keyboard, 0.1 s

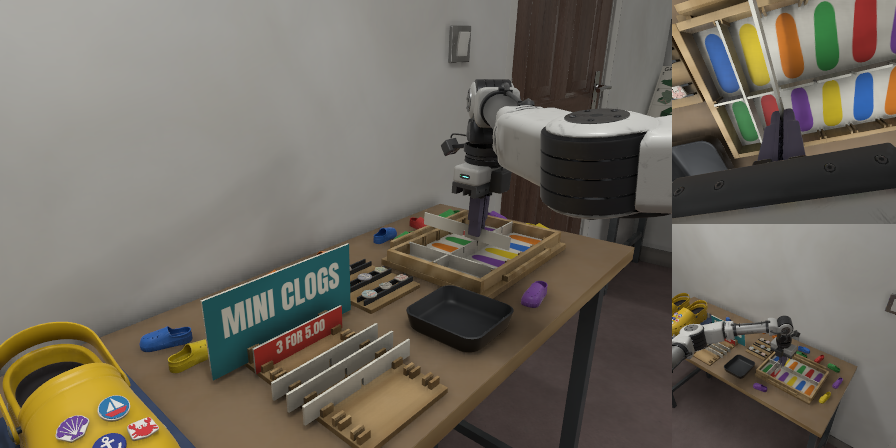R 241 305 814, -3 100 3, 72 0 69, 2. Base. Camera 385, -1 33 94, 100 3 0

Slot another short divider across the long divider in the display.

> d1 f2 x2
